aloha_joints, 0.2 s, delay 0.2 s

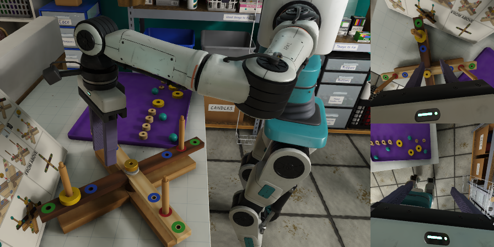R joints 140 38 -93 115 -42 98 -100, 277 -128 347, 0 0 -100, 0 -100 0, 128. L joints 80 84 -72 90 -95 96 59, 410 557 133, 5 6 -100, 81 -59 0, 52. Torso joints 387. Base. Camera 102 991 568, 22 -79 -57, -95 -29 3
[1.399, 1.470, -1.258, 1.564, -1.658, 1.672, 1.021, 0.41, 2.452, 0.664, -1.617, 2.015, -0.725, 1.712, -1.743, 1.00, 0.387, 0.000, 0.000, 0.000]

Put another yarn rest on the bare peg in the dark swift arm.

[1.365, 1.459, -1.233, 1.883, -1.605, 1.694, 1.335, 0.41, 2.452, 0.665, -1.617, 2.015, -0.726, 1.711, -1.743, 1.00, 0.387, 0.000, 0.000, 0.000]
